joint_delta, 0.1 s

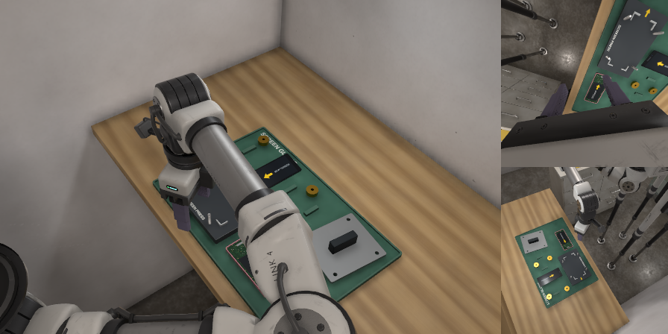R joints 38 103 -75 131 -70 93 -40, 535 173 157, -1 -1 -100, 71 71 -1, 66. Torso joints 631. Base. Camera 399 -345 819, 29 62 -73, 91 -41 1

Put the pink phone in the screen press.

R546482433477437469566500 B500500500
